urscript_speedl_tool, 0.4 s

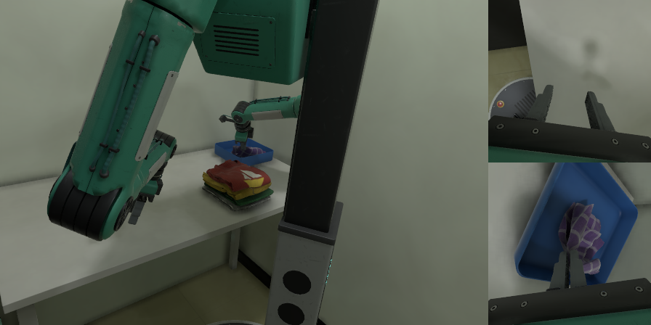R 43 522 1443, 10 86 49, 16 -50 85, 4. L -259 510 799, -32 94 -11, -34 -1 94, 49. Base. Camera 603, 3 38 92, 100 -9 0

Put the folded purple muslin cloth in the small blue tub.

speedl(in_tool([-0.013, -0.032, 0.020, 0.19, -0.05, 0.09]), a=5) # right
rq_move(241) # right
speedl(in_tool([0.000, 0.000, 0.000, 0.00, 0.00, 0.00]), a=5) # left
rq_move(140) # left
set_base([0.000, 0.000, 0.000])
